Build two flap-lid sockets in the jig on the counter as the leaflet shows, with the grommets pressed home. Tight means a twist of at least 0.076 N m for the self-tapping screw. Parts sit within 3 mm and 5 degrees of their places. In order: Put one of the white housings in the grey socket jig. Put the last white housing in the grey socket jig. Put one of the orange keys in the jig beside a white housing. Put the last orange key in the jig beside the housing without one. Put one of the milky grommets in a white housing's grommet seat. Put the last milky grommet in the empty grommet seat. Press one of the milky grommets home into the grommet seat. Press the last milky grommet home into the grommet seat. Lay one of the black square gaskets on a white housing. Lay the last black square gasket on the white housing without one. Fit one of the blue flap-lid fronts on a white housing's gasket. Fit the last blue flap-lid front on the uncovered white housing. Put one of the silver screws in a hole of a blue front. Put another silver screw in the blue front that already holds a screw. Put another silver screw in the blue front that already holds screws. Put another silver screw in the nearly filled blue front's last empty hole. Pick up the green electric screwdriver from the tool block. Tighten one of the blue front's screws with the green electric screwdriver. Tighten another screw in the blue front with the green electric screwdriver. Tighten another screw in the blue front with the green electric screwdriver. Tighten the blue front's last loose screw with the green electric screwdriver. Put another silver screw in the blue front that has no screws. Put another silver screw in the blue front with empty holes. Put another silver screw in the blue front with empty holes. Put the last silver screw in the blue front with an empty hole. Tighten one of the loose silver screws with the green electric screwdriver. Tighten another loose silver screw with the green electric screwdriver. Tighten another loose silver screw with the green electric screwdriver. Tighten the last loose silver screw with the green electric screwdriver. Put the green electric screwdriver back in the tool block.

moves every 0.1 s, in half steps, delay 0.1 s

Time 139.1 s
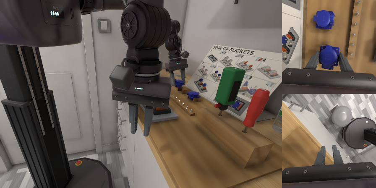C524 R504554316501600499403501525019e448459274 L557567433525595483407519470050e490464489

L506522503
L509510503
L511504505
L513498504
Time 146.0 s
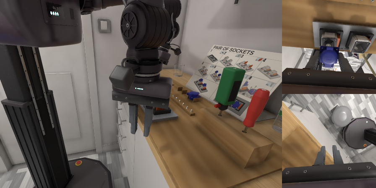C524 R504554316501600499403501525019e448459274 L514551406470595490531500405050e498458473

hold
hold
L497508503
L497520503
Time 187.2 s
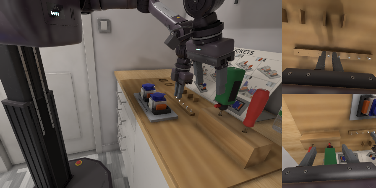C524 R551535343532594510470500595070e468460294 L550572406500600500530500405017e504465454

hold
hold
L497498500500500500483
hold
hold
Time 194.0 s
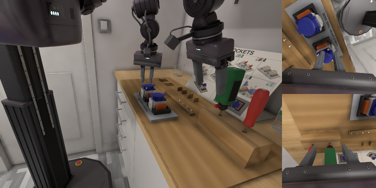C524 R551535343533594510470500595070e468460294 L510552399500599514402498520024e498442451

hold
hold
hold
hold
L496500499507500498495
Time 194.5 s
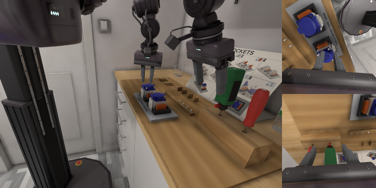C524 R551535343532594510470500595070e468460294 L510552399500599514402498520024e498441451

L497504497514500497500
L497508492524500495500
L497512489535500495500
L496512487540500494500
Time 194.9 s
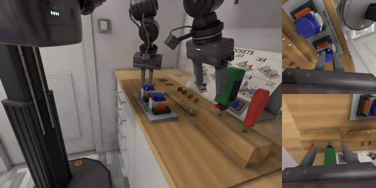C524 R551535343532594510470501595070e468460294 L510554398503596528402497520019e499442441

L496510487537500494500e476520379
L494508492527500495500e470512401
L497504497518500495500e476512435
L499500501
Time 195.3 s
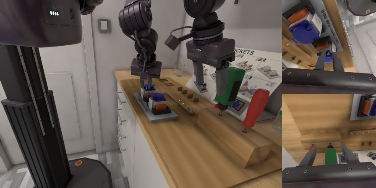C524 R551535343533594510470500595070e468460294 L509556395506586550402496519019e494446416

hold
L499500504500500500500
hold
hold
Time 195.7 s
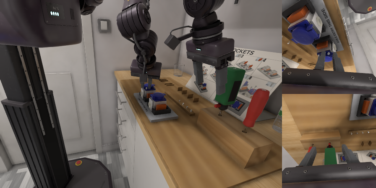C524 R551535343533594510469500595070e468460294 L510556396507585552402497518019e492447413

L499508507
L497518514
L499520516
L502514513
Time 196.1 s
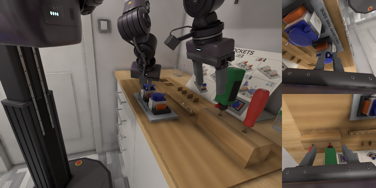C524 R551535343533594510470500595070e468460294 L510559397507585552402497518019e493448413

L500506508
hold
hold
L496500501500500500481
hold
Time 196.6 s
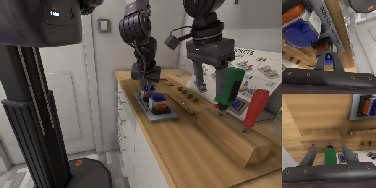C524 R551535343533594510470500595070e468460294 L510560398507585552402497518019e494449414

hold
hold
hold
hold
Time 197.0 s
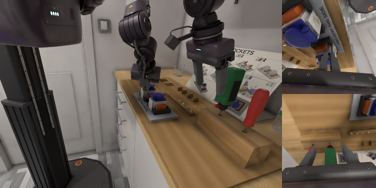C524 R551535343533594510470500595070e468460294 L510561398507585552402497518006e494449413

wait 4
L499498504
hold
hold
hold
L499492499
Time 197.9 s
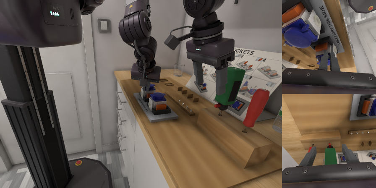C524 R551535343533594510470500595070e468460294 L510561398507585552402497518006e494449414

L499484496
L497472497497500500500
L497466503492500500500
L499470507477500503500
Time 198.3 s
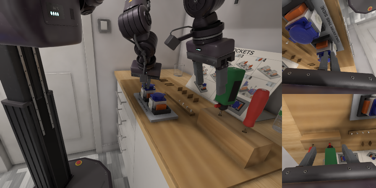C524 R551535343533594510470500595070e468460294 L510556397507586551402497519006e493447414

L500478508465500505500
L500480508456500505500
L499480510453500505500
L497486506462500505500
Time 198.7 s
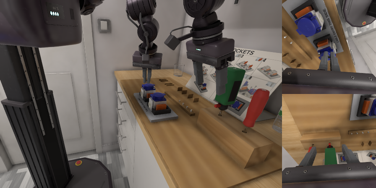C524 R551535343533594510469500595070e468460294 L510551399504597525402499519006e496439435

L497494503472500503500
L499504501484500502500
L499510501
hold
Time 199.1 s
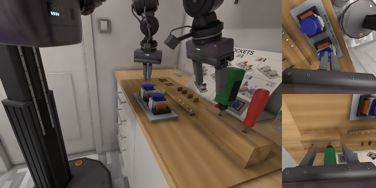C524 R551535343533594510470501595070e468460294 L510551400501600508402500519006e496438454

hold
hold
hold
L496502501494502503500e506518517
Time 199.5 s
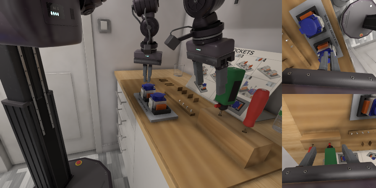C524 R551535343532594510470500595070e468460294 L510551399502600508402500519006e497439454

L497508500489502509500e509530531
L499514501490500507500e509532525
L499520501496500504500e510532510
L497520500497500503500
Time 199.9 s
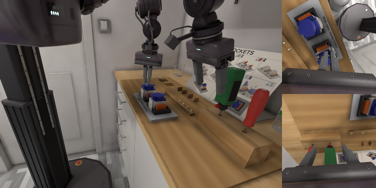C524 R551535343533594510470501595070e468460294 L510554400497600502402496520006e498443459

L496516499
L496514499
L497508500
L499504501
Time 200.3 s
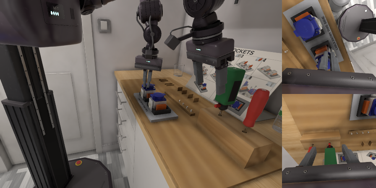C524 R551535343533594510470500595070e468460294 L510558399496600501402496521006e499447460

hold
hold
L497498500
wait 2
L497498500
L496498499
hold
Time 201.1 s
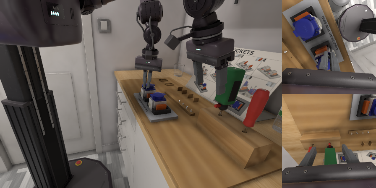C524 R551535343533594510470500595070e468460294 L510558399496600501402496521006e499448460

hold
hold
L499498501500500500511
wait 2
L497500500
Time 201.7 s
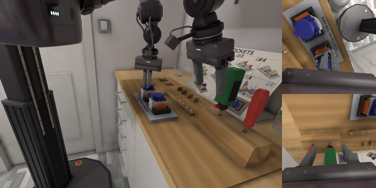C524 R551535343533594510470500595070e468460294 L510558399496600501402496521010e499448459

hold
hold
hold
hold
R514506505 L499482501
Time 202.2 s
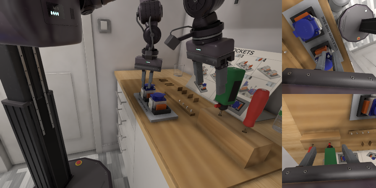C524 R551535343533594510470500595070e468460294 L510558399496600501402496521017e499448459

R531514511 L503466503501498499500
R540516516 L517468511501488499500
R544514518501498499500 L534478522500478500500
R545510516 L559492537501462499500
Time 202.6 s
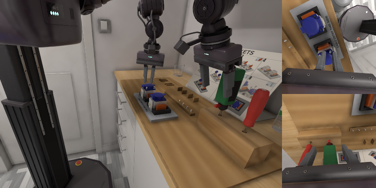C524 R559538346532594510469500595070e472461300 L513553400496600502401496514017e498445461

R543506516 L580504547500448497500
R538504515 L590508551500440497500e505536524
R530502512500500500460 L590508554501440496500e507540515
R514500505500500500460 L590508554501440496500
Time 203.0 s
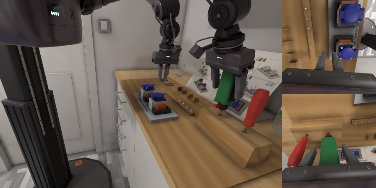C524 R569540349532594511469500595070e477464311 L531553411497600500403498474017e498449467

R500498500499502499460 L588508552500440497500
L586508550500442497500
R494496497501500499460 L581506545501446496500
R497498497500500500460 L561504534501458496500
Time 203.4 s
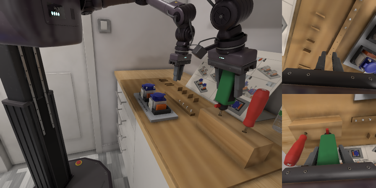C524 R570540350533594510469500595046e478464315 L552556422499600500425499434017e499455468

R496498499500500500460 L538502521500472497500
R496498499500500500490 L517500508
R494498497500500500490 L501498501501498499500
R494498497501500499490 L496498499
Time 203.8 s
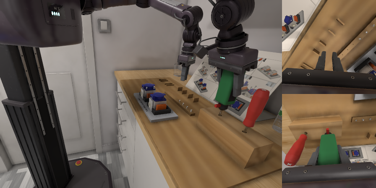C524 R571540350532594510469500595042e478464315 L560557427500600500438500422017e501459465

hold
R496498499500500500500
hold
hold
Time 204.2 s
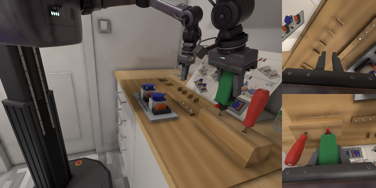C524 R571540349533594511469500595042e478464315 L560556427500600500438500422017e501459465

hold
hold
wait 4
R494500497
hold
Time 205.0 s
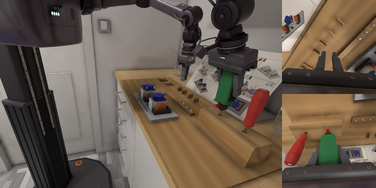C524 R571540349533594511469500595042e478464315 L560557427500600500438500422017e501459465

hold
R494500497
hold
R494498497
R494484497
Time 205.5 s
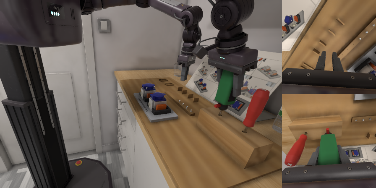C524 R570540349533594511469500595042e478464314 L560557427500600500438500422017e501459465

R494468497
R494454500
R493448499
R493446499
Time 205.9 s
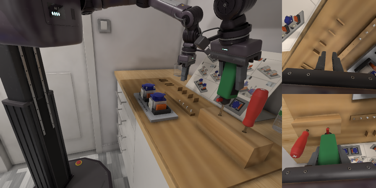C524 R571533349533594511469500595042e478461314 L560557427500600500438500422017e501459465

R494448497
R496450499
R494450500
R492450503
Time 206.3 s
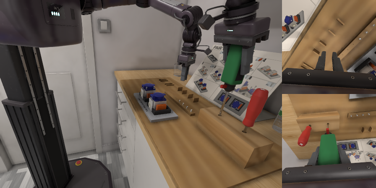C524 R570522349532594511469500595042e477456315 L560557427500600500438500422017e501458465

R485456507e496478510
R465468525500496500500e493478496
R443482542500492500500e491486480
R426492559500490500500e487484476
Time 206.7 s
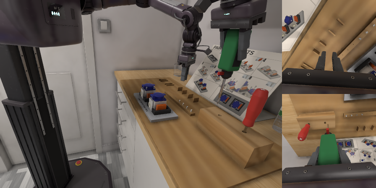C524 R566514354532594511467500594042e476451315 L560557427500600500438500422017e501458465

R412500571500490500500e487478482
R406502576500490500500e489474492
R408502578501488501500e494484500
R409502576501488501500e500494506
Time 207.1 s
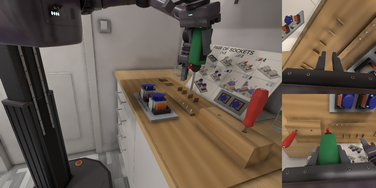C524 R547515370532594513460501592042e472446309 L560556427500600500438500422017e501458465

R411502575501490501500e504498513
R411502575501490501500e507500518
R411502575500488500500e507496527
R412502573500488500500e502478535
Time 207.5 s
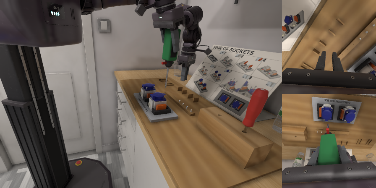C524 R528516387530594516452500588042e472444310 L560557427500600500438500422017e501459465

R416500569500490500500e502476538
R436502552500492500500e505490530
R459506530e505500518
R482508510501498501500
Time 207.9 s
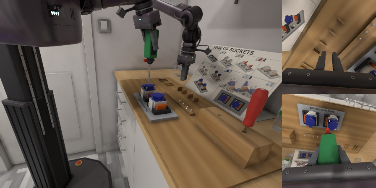C524 R513517401529594518446501584042e473440318 L560556427500600500438500422017e501458465

R494510500
hold
hold
hold
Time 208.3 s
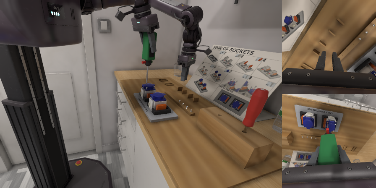C524 R512519402528594518446500584042e473441319 L560557426500600500438500422017e501459464

hold
hold
R497502497
R499506496
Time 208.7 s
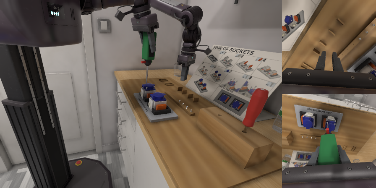C524 R512519402528594518446500584042e474441319 L560556427500600500438500422017e501459465

R497508497
R499508499
R497506500
R496504499
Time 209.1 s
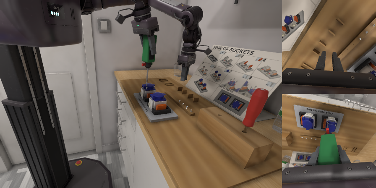C524 R512522402528594518446500584042e474442319 L560557427500600500438500422017e501459465

R496506499
R497510497
R496512499
R496516499
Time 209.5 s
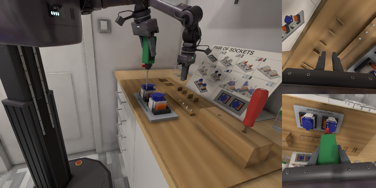C524 R512523402529594518446500584042e474443320 L560556427500600500438500422017e501459465

hold
R499518499
hold
hold
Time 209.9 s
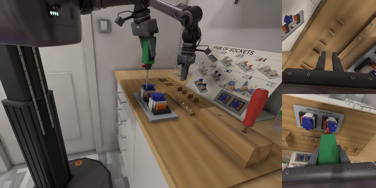C524 R512523402529594518445501584042e475443320 L560556427500600500438500422017e501459464

hold
hold
R497516497
hold
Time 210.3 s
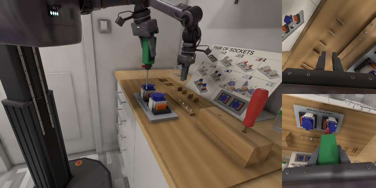C524 R512523402529594518445500584042e475443320 L560557427500600500438500422017e501459464

R497518497
hold
hold
hold
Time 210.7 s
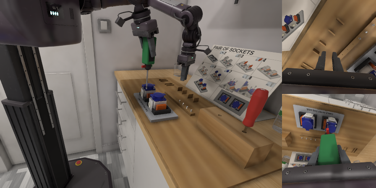C524 R512524402529594518445500584042e475444319 L560556427500600500438500422017e501459464

hold
hold
R496516499
hold
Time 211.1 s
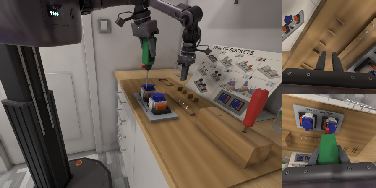C524 R512524402529594518445500584042e475444319 L560556427500600500438500422017e501459464

R499516499
R499516499
hold
R496516499
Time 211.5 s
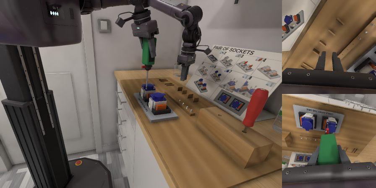C524 R512524402528594518445500584042e475444320 L560556427500600500438500422017e501459464

hold
R497516497
hold
R497516497
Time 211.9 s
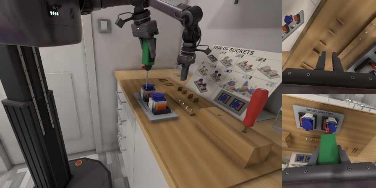C524 R512524402529594518446500584042e475444320 L560556427500600500438500422017e501459464

hold
hold
hold
hold
